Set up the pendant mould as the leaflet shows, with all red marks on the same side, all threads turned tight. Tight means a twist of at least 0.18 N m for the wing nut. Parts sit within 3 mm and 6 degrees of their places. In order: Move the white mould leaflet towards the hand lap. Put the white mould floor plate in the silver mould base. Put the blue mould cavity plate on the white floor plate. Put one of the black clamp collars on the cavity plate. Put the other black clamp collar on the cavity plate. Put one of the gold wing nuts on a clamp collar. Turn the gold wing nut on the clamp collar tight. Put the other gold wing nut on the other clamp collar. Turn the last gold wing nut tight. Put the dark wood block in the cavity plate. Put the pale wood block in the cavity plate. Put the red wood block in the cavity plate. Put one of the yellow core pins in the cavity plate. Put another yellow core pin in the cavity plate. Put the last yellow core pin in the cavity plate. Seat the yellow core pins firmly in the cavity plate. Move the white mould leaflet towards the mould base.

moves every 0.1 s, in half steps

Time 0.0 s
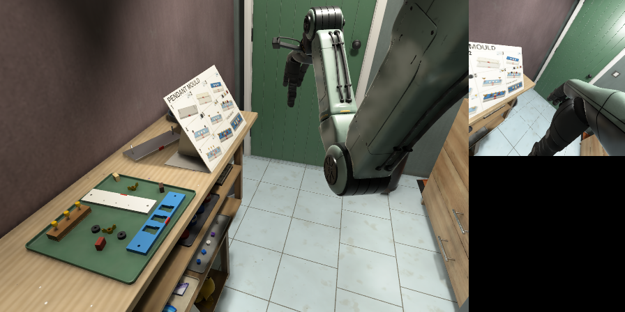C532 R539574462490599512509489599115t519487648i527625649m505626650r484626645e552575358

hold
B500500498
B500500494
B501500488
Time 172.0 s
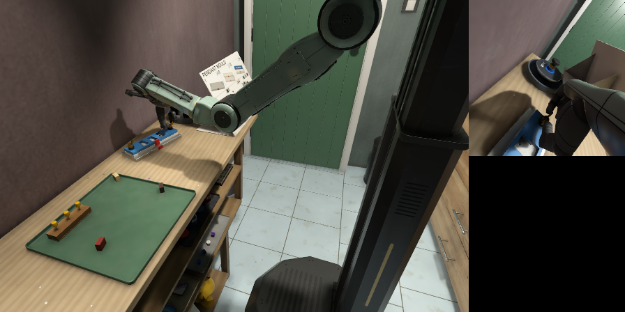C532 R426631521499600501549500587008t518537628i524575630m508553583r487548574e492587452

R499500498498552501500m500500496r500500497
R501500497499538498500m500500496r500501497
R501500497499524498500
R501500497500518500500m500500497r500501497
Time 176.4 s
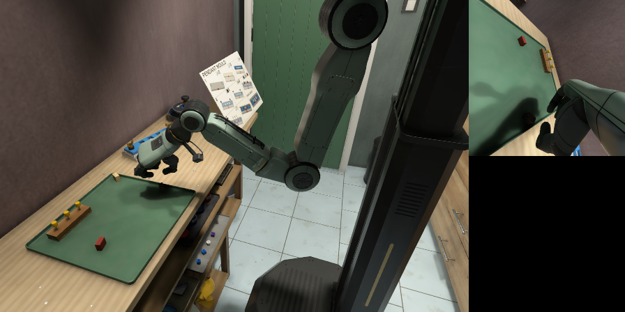C532 R434629430488591540405500470012t522534628i523579630m508552590r487549580e542618417

R501508489498492501500
hold
hold
hold
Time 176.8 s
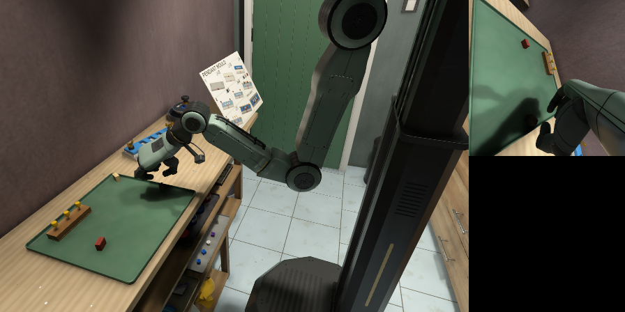C532 R434630430487591539405500468012t522534628i523579630m508552590r487549580e544618417

R502522499
R501544497500498500500t500501500i500498500
R501548497m500500499
R502538499t501504499i501496499m500500497r500500498
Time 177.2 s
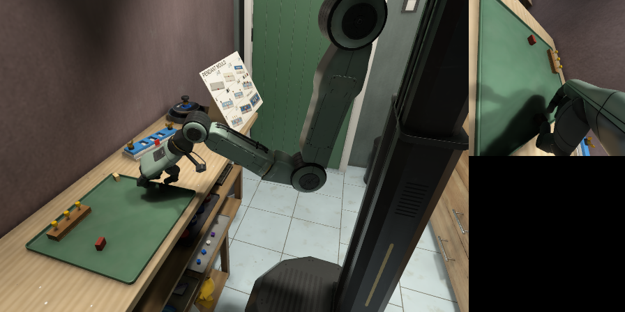C532 R434638429487591539405500468011t522535628i523577630m508552589r487549579e547619417

R502522499t500500501i500499500m500501500r500499500
Rt500502499i500497499m500500499r500500499
Rt500499501i500501501m500500502r500500501
Ri500499500
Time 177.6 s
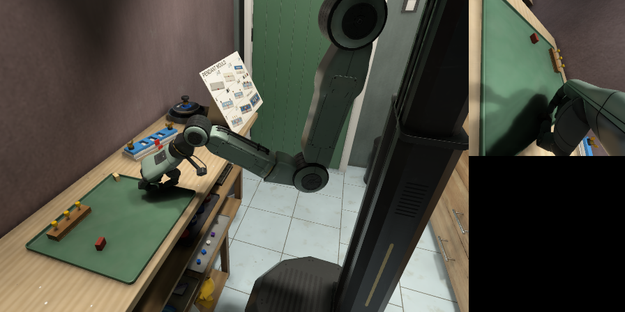C532 R435640429486591539405500468009t523536628i524576630m508552589r487549579e549619417

Rt500503501i501496501
Rt500505500
Ri500495500
Ri500495500
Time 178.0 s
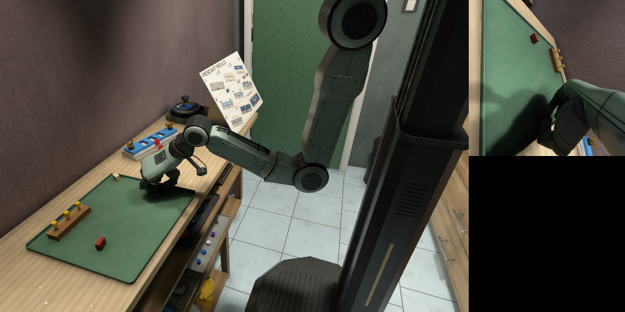C532 R435640429486591539405500468003t523540629i524571631m508552590r487549579e549619417

Rt500497500i500499500
Rt500500498i501497498m500500499r500500499
Rt500505497i501494496m500500496r500500496
Rt501509496i502491495
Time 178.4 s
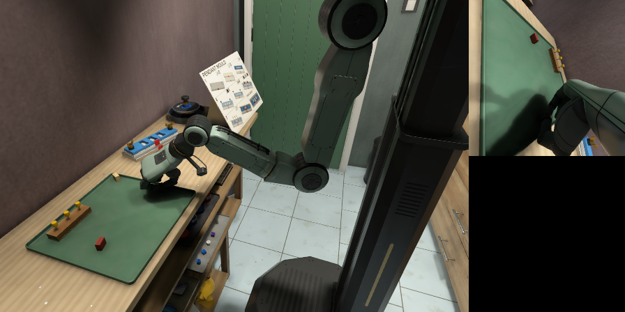C532 R435640429486591539405500468002t522540628i525569630m508552587r487549577e549619417

Rm500500496r500500496
Rt501509497i501491496m500500496r500500497
Ri501491496m500500496r500500497
Rt501509497m500500496r500500497
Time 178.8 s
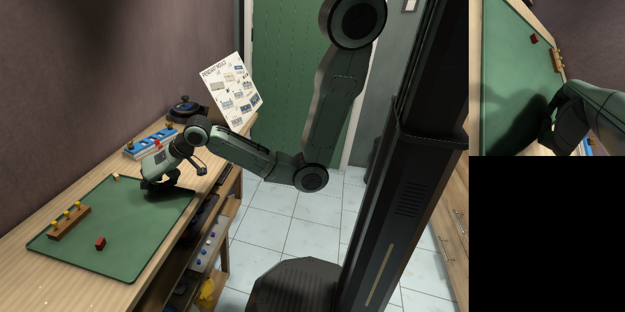C532 R435640429486591539405500468001t522540628i524568630m508552582r487549573e549619417

Rm500500496r500501497
R500494500
R500488500m500500497r500501497
R500482500
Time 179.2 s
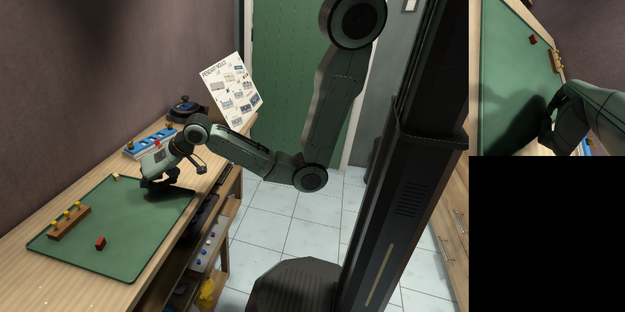C532 R435638429486591539405500468001t522540628i525568630m508552578r487550569e548619417

R499472503500502500500i502490495m500501498r500501498
R494448515500506500500
R487430530498514501500m500501499r499502499
R473424559495526504500
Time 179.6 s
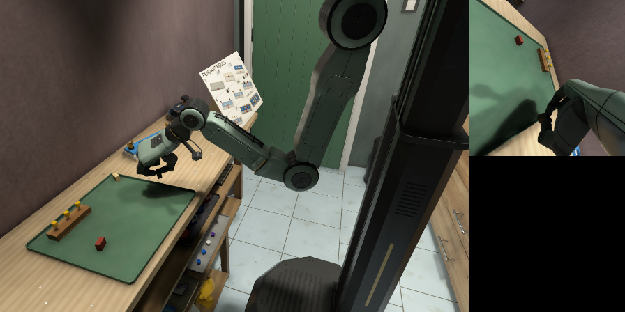C532 R433626434488592539403498475002t522540628i525568631m508554576r486552568e542618418

R462428588492538509500
R457450607487542517500
R455472614485544524500
R454488616491550518500
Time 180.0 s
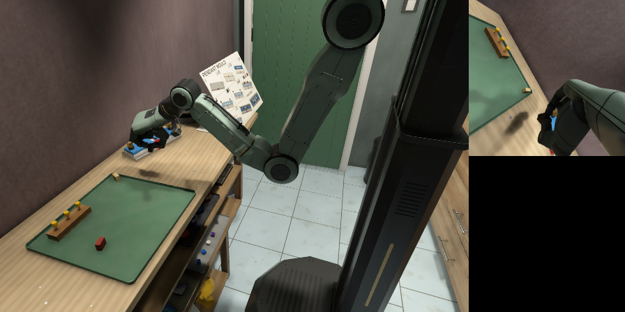C532 R423617457489594533402485509002t522540628i525568631m508554576r486552567e530615423

R452500615498554507500
R450508603506552494500
R455514586511548484500
R459516579511544484500
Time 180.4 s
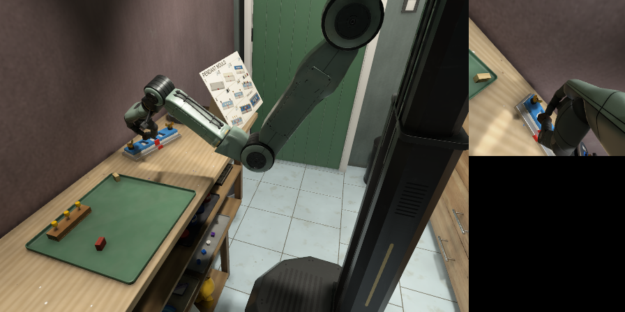C532 R413619479508593537411490545002t522540628i525568631m508554576r486552567e513608429

R461522580510542491500
R466530575506536498500
R478542547504522501500
R492546520503510501500
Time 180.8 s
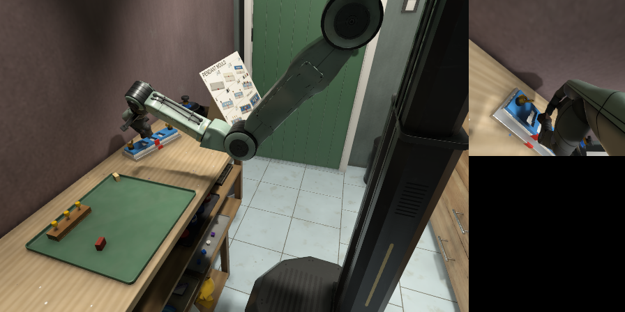C532 R408626493520591536423492564002t522540628i525568631m508554576r486552567e501601433

R499528504
hold
hold
hold
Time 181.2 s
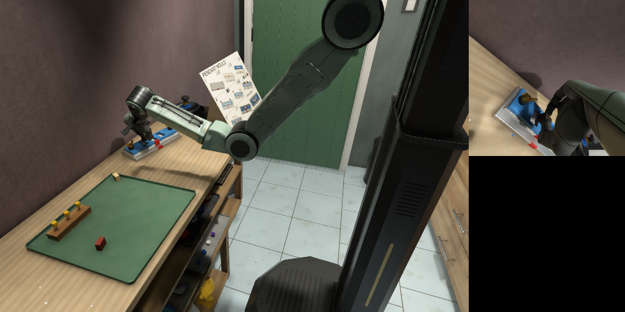C532 R408628493519591536424491564002t522540628i525568631m508554576r486552567e502601433

hold
hold
R498506501488500496500
R496510501476500491500
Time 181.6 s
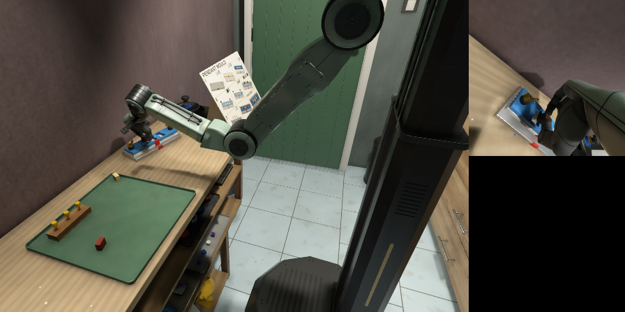C532 R408629493521593531424496564002t522540628i525568631m508554576r486552567e501600434

R496510501469500489500
R498512501470500487500
R497510499480500492500t502509496
R500508500
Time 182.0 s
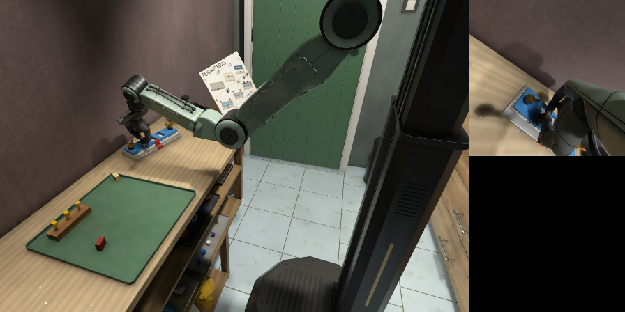C532 R407632492528595514424513563002t522540628i525568631m508554576r486552567e495594439

R503504501
R504502505502500499500
R501504502510498492500
R497504497515496489500
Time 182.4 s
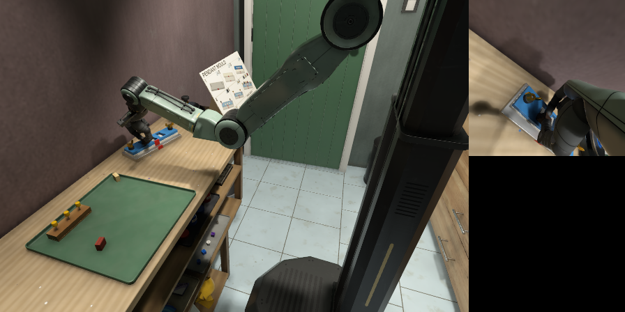C532 R408632493531593519424513563002t523540628i525568631m508554576r486552567e495594439

R495504497512498492500
R494504500506500498500
R497504499510500511500
R503502497515500520500
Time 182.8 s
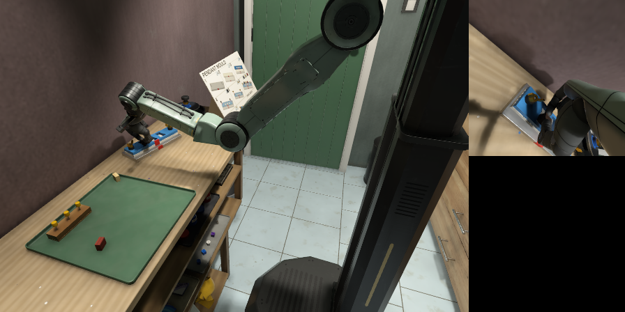C532 R407633493528592526423505564002t522540628i525568631m508554576r486552567e495595437

R504502494515498520500
R504502494512500517500
R503506497507500508500
R502508499
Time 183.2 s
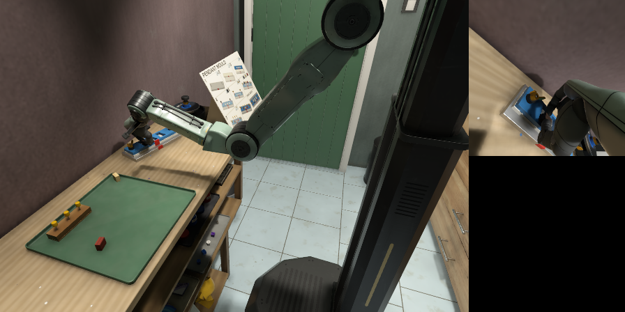C532 R408633492519592533423493563002t522540628i525568631m508554576r486552567e503601433

hold
hold
hold
R499504498
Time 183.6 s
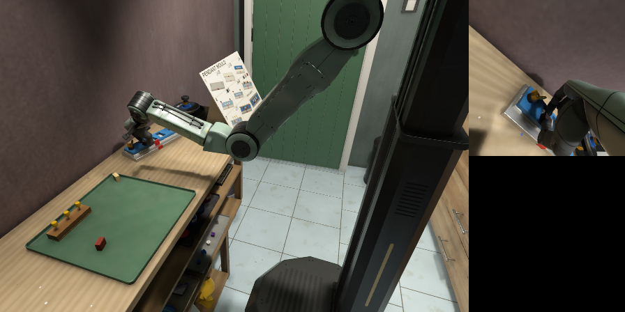C532 R408634492519592533423493563002t522540628i525568631m508554576r486552567e503601433

R499508498t502508497i501493496
Rt501503499i500498499
R500500500t500499500i500501500
hold
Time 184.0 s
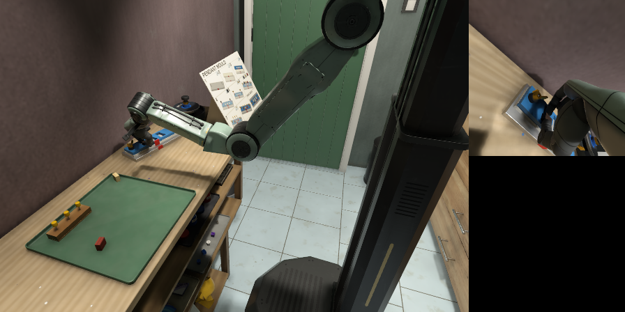C532 R408635492519592533423493563003t522539628i525569631m508554576r486552567e503601433

Rt500498500
Ri500501500
Rt501496500i500503499
Rt501493502i499509500m500499504r500498503
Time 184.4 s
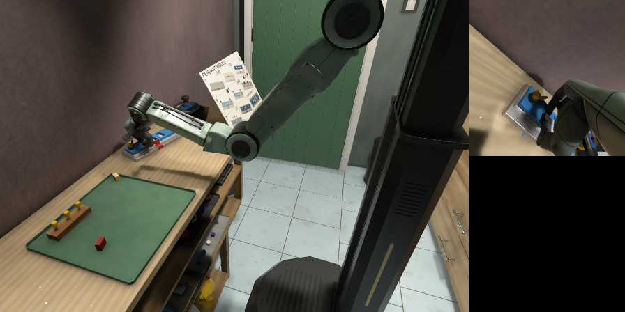C532 R408635492519592533423493563008t522536628i525571630m508554576r486552567e503601433

Rt500497501i499505500r500498504
R500498500t500496501i499505500m500499507r500499506
R502492499t500497500m500500507r501499506
R500480500t500496500i499502500m500500507r501499506
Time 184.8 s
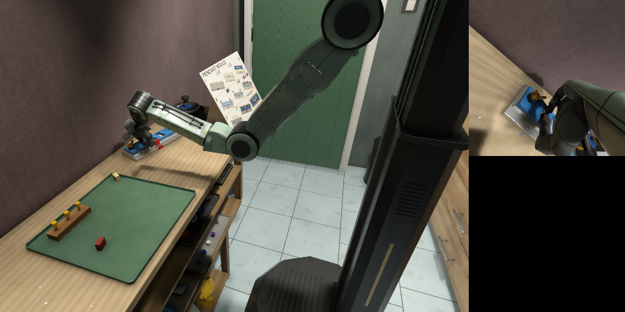C532 R408633492519592533423493563015t522531629i524578630m508552585r486550575e503601433

R500468500t500501500m500500505r500498505
R500458500t500503500m500500503r500499504
R497460491497510503500t500502499i500499499
R493474473490528509500t500501500i500501500m500500501
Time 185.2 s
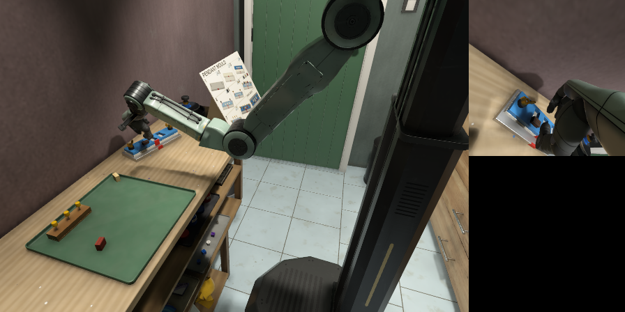C532 R407625490519593530427493568013t522533628i523578630m508552589r487548579e501600433

R491486454484546516500
R488488443482558521500
R488488437481562525500
R489492434484562528500
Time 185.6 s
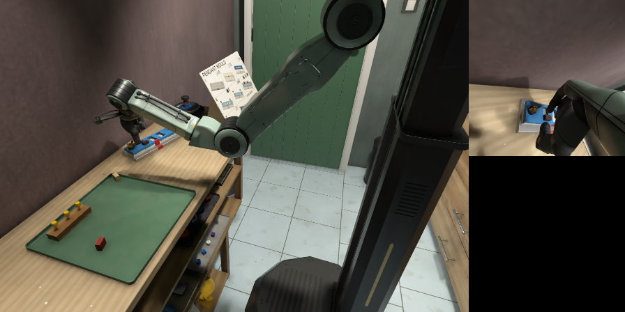C532 R404623477510599510464494593013t522533629i523579631m508552589r487548580e494596430

R491496435489562529500
R491498435492562528500
R491500434495560529500
R489502434499556528500
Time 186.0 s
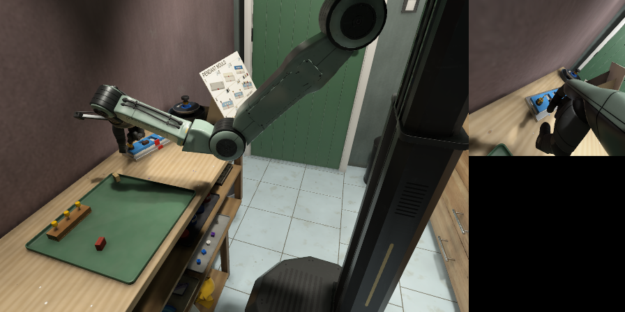C532 R402623462490599505511496599013t522533629i523579631m508552589r487548580e491594423

R492506437502556527500
R493512439504554526500
R491520440506550525500
R489526441509548522500
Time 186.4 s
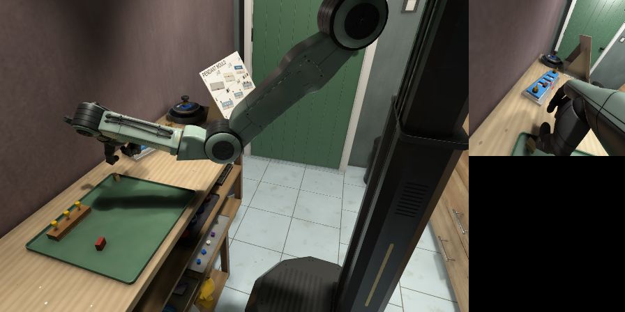C532 R399626449474595517550498587013t522533629i523579631m508552589r487548580e487591415

R489530442511548522500
R493524452510540518500
R495516466508528512500
R498508482504516507500
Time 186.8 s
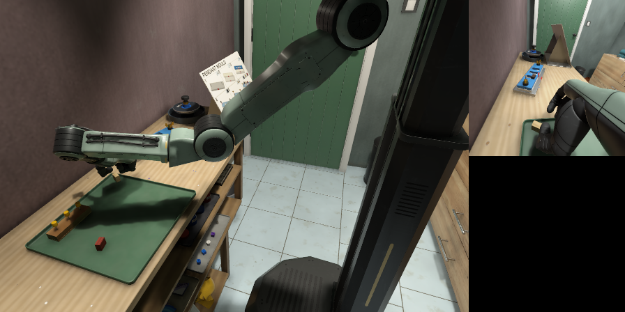C532 R397631440469590532571499570013t522533629i523579631m508552589r487548580e482584408

R500504494
hold
hold
hold
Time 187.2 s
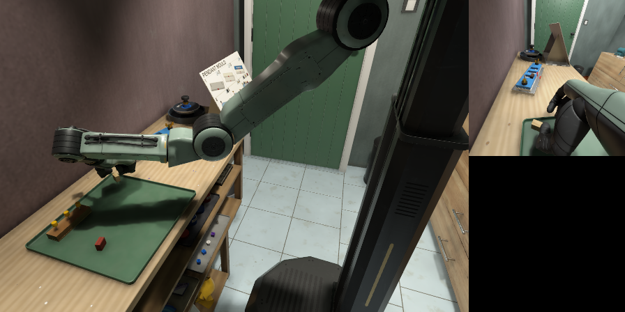C532 R397631440469590532572500570013t522533629i523579631m508552589r487548580e481583407

R490510509
R481520519
R481530519
R485536513498500501500t500502500i500498500
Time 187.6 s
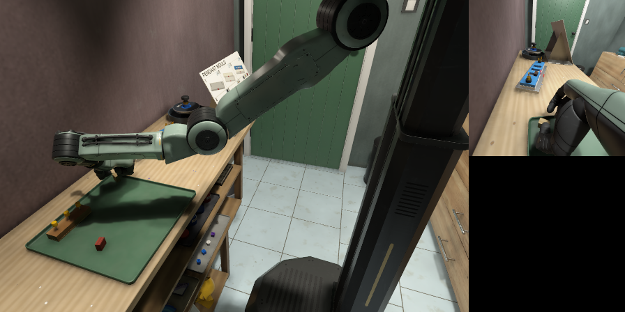C532 R394636443470590532572500570013t522533629i523579631m508552589r487548580e478580408

R494534506
R499526503t500504498i500496498m500500498r500500498
R502514499t500499500i500499500m500500501r500500501
R500504500t500502499i500497499m500500499r500500499
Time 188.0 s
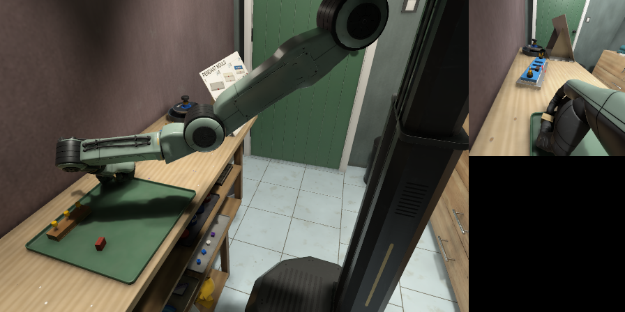C532 R393641444469590531572500570010t522536628i524576630m508552589r487548579e476578409

Rt500499501i500501501m500500501r500500501
Rt500501500i500499500
Rt500504499i500496499m500500498r500500498
Rt500502500i500497500m500500501r500500501
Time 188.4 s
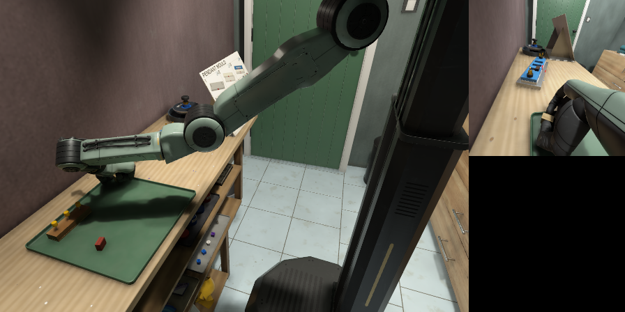C532 R393641444469590531572500570006t522538628i524574630m508552588r487548578e476578409

Rt500504501i501496501r500500501
Ri500496501
Ri501495500
Rt500499499i500499499
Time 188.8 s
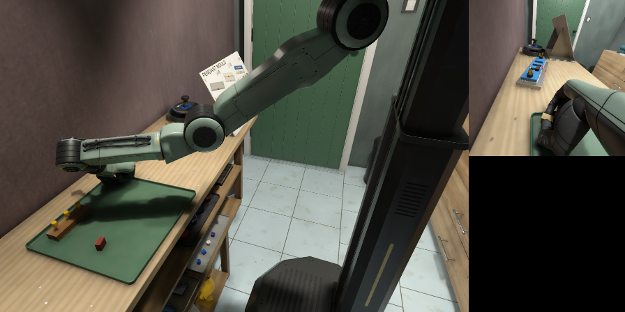C532 R393641444469590531572500570002t522540629i524570631m508552590r487548580e476578409

Rt500503498i500497498m500500498r500500498
Rt501507496i501493496m500499496r500500496
Rt501509496i502491496
Rm500500496r500500496
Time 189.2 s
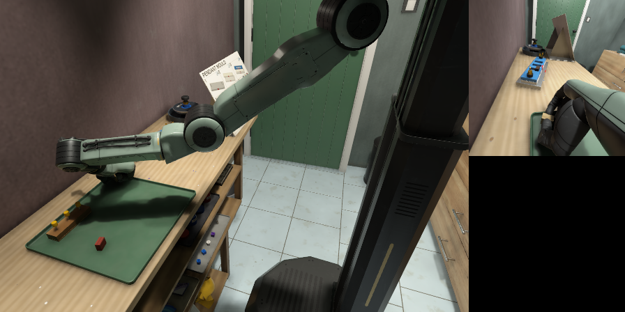C532 R393641444469590531572500570000t522541628i525569630m508551586r487548576e476578409

Rt501510496i502491496m500500496r500500497
Rm500500496r500500497
Ri501490495m500500496r500501497
Rm500500496r500501497
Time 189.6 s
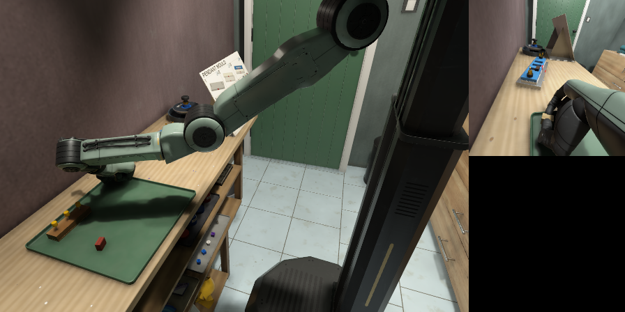C532 R393641444469590531572500570000t522541628i524569631m508552581r487549572e476578409

R500498500
R500494500m500501497r500501497
R500490500
R500482500
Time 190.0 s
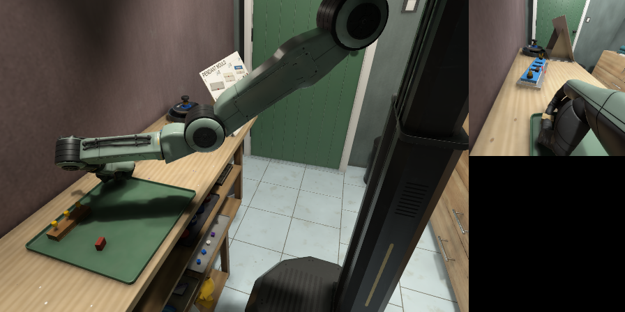C532 R393639444469590531572500570001t522541628i524569631m508552577r487550569e476578409

R501472502500498500500m500501498r500501498
R503460508500494500500
R505450515500488500500
R510450524502482499500
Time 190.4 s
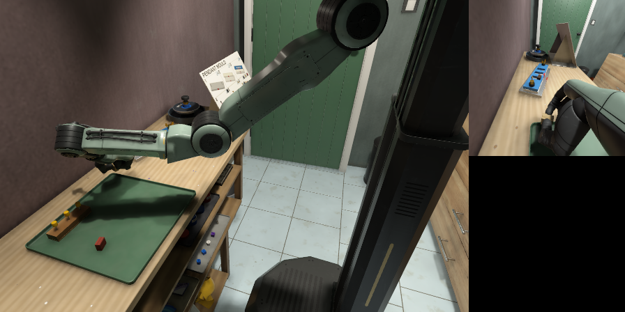C532 R394630446467590529567501574001t522541628i524569631m508553576r487551567e480583410

R513460534502474499500
R515470539502470499500
R516472541502470499500
R517470545503464501500
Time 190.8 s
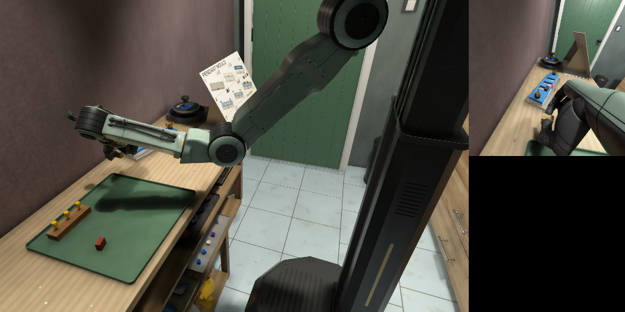C532 R397622454462590521548500588001t522541628i524569631m508553576r487551567e490593414

R520470554503458501500
R523468562502452499500
R525476570502446499500
R528490577504442501500
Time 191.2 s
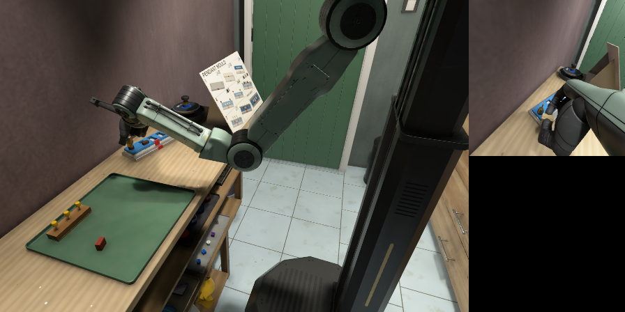C532 R402617468457590506511499599001t522541628i524569631m508553576r487551567e502603422

R528500579506440500500
R527506575504440501500
R524510574501442502500
R524512572499444503500
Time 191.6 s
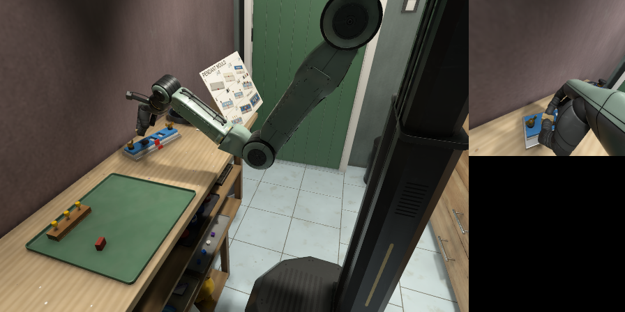C532 R408618483459590488466496594001t522541628i524569631m508553576r487551567e515608432

R523516570499444503500
R520520567499448503500
R518524561498452501500
R514532550498460501500
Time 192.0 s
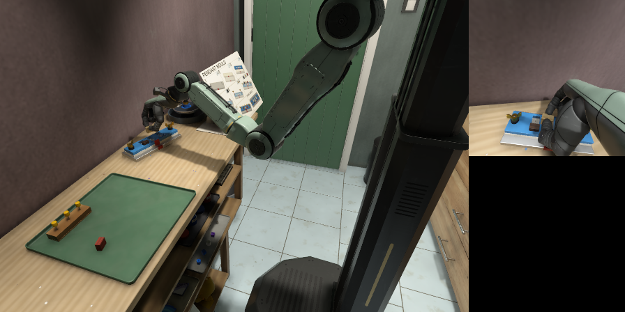C532 R412623497466590473433497574001t522541628i524569631m508553576r487551567e519607444

R508542531498476501500
R504542513498490501500
R503524501
hold
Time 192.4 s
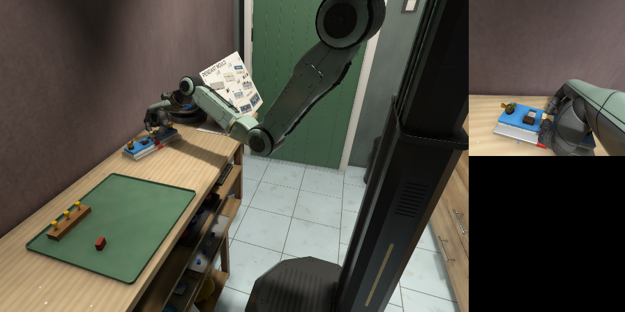C532 R413629499468590470427497568001t522541628i524569631m508553576r487551567e520607448

R500500500
hold
hold
hold
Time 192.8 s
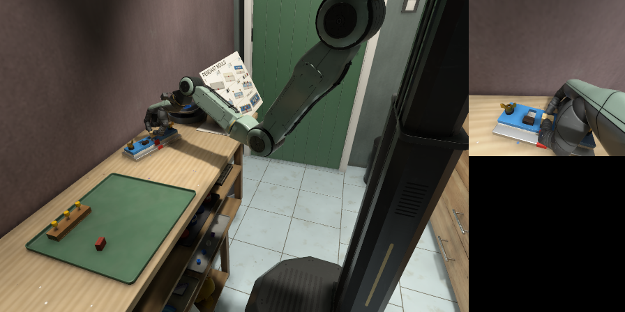C532 R413629499468590470427497569001t522541628i524569631m508553576r487551567e520607447

R498504501498498488500
R496508501496496476500
R495508504497496472500
R497510503497498472500
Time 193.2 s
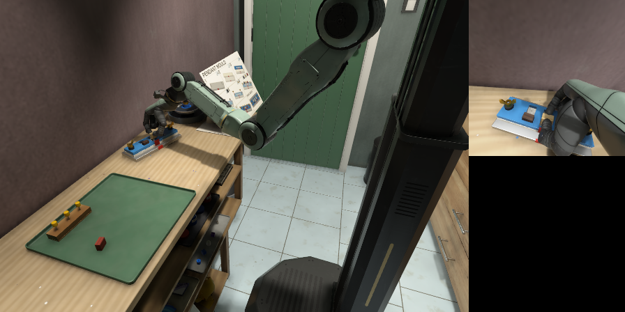C532 R413631500484593467427511567001t522541628i524569631m508553576r487551567e514603451

R500508500498498482500
R502506499
R499504496t502509496m500501500r500501500
R496502495499500503500
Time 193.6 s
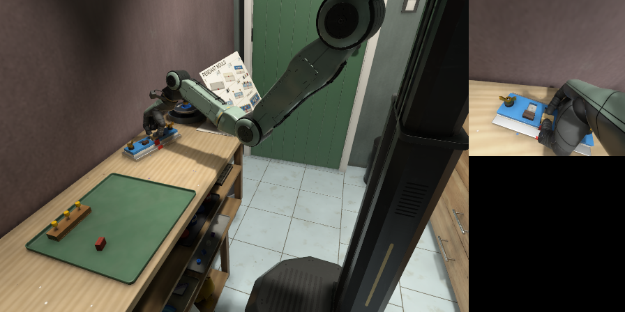C532 R413633499489594466427515566002t522541628i524569631m508554575r487552567e511600452

R497502499492502507500
R501504504485504511500
R502504506489504510500
R498502507
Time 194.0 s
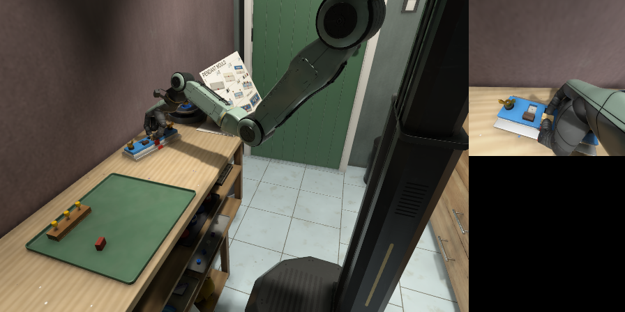C532 R413633500483590460427516567002t522541628i524569631m508554576r487552567e513601453

R499502503508500512500
R502502499515500520500
R505504496515500520500
R505504496512500517500
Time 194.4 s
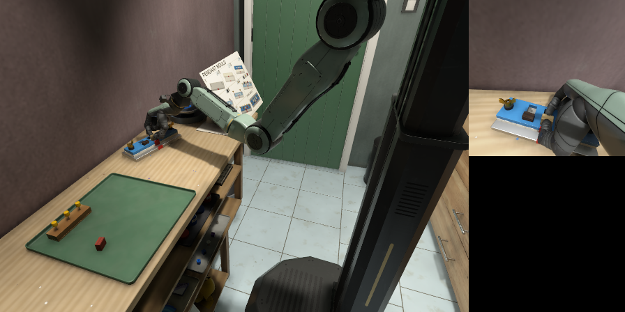C532 R413634500471590468426500567002t522540628i524568630m508554576r487552567e518605449

R503506497
R502506499
hold
hold
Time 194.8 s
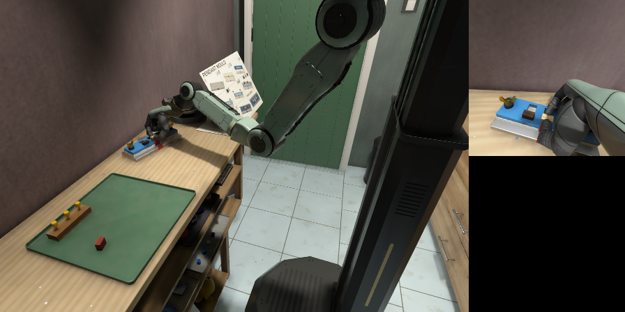C532 R413634500469590469426498567002t522540628i524568630m508554576r487552567e521607447

hold
R500504500
R500508500t501508497i501493496
Rt500503499i500498499
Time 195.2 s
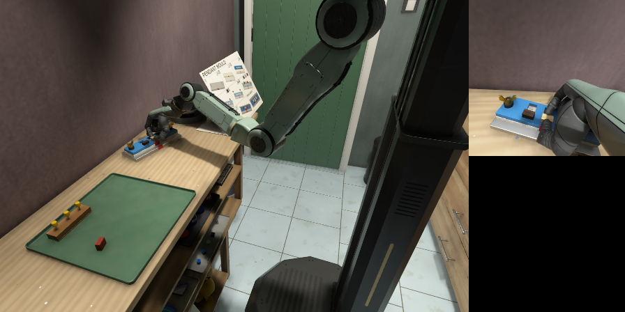C532 R413635500469590469426498567002t522540628i524568630m508554576r487552567e521607447

Rt500499500i500501500
hold
Rt500498500
Ri500501499
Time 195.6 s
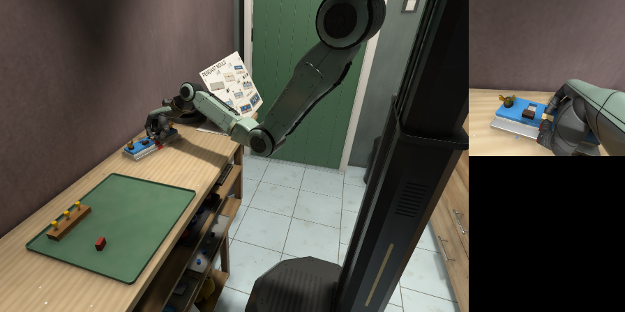C532 R413635500469590469426498567004t523539628i524570631m508554576r487552567e521607447

Rt500496501i500503500
Rt500492502i499508499m500499504r500498503
R499498498t499495501i499505500r500498504
Rt499493501i499505500m500499507r500498506
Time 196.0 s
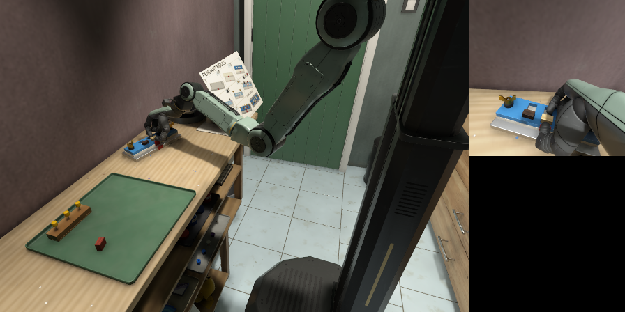C532 R413635500469590469426498567012t522533629i523576630m508553579r487550570e521607447

R500492500m500500507r500499507
R500480500m500500507r500499506
R500468500t500502500m500500506r500499505
R500458500t500504500r500499503
